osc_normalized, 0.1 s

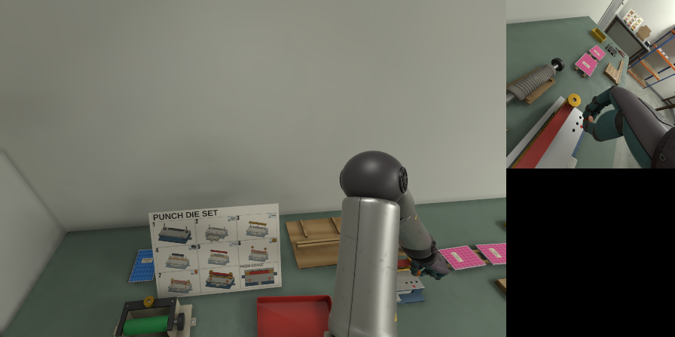R 387 -425 108, 0 0 -100, 10 -100 0, 4, tips 15 37 124, 24 54 124, 6 58 125, -10 43 56, -22 42 51. Base. Camera 29 144 845, 79 -8 -61, -10 -100 0

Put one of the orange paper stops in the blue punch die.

[0.001, -0.002, -0.031, 0.000, 0.000, 0.000, 1.00, -0.006, -0.019, 0.013, 0.006, 0.013, 0.006, 0.003, 0.008, 0.012, 0.000, 0.000, 0.000, 0.000, 0.000, 0.000, 0.000, 0.000, 0.000]
